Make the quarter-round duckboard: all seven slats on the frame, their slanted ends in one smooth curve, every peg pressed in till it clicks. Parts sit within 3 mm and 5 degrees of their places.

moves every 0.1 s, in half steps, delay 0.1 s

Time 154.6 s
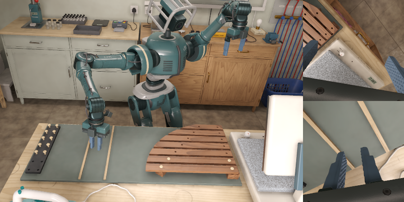C533 R448713471495599488594501465025e426642545 L613629567500600500580500560110e620593639

R388500513500530500500
R389502514500530500500
R389508514502530501500
R389516514500532503500
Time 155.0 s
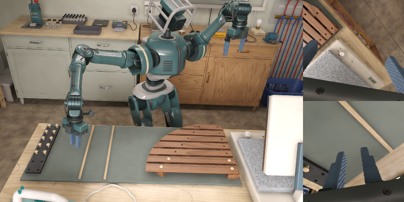C533 R424713474493599490584500445025e425636551 L613629567500600500580500560110e620593639

R392526511499530502500
R396534512500528500500
R402540512500528500500
R419538510500524500500
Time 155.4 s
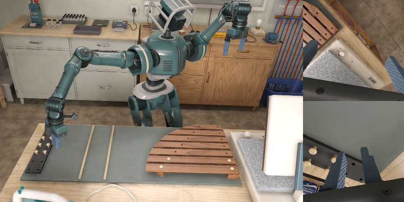C533 R402719477490599492569501428025e424639551 L613629567500600500580500560110e620593639

R435532508500518503500
R455524505500512503500
R472516503
R486508502500504500500
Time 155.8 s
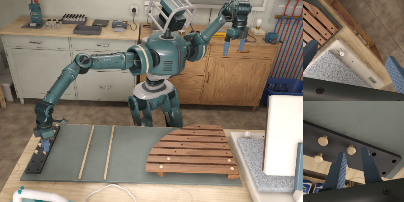C533 R389725478489599493560501420025e424645548 L613629567500600500580500560110e620593639

R494504501
hold
hold
hold
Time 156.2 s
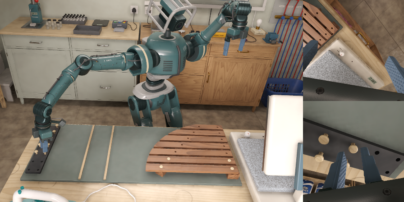C533 R388726478488599493559501419025e424647547 L613629567500600500580500560110e620593639

R500508500
R500516500
R500520500
R500516500
R500512500
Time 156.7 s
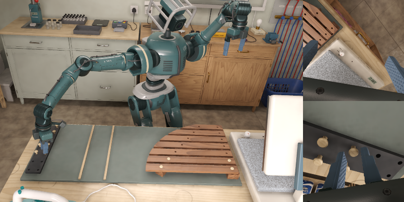C533 R388729478488599493559501419025e425648546 L613629567500600500580500560110e620593639

hold
hold
R500500500500500500475
hold
